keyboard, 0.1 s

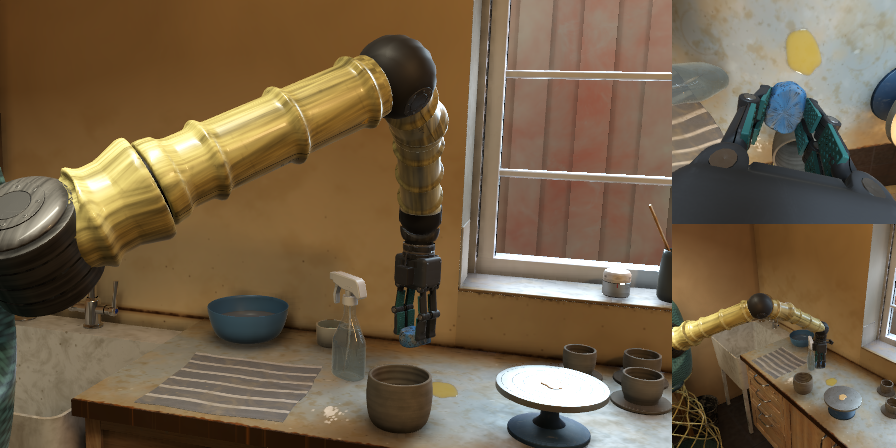R 169 463 1489, -1 100 -2, 68 -1 -73, 43. Camera 609, 0 17 99, 100 -2 0

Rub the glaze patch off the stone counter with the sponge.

> d16 f16 w10 x1
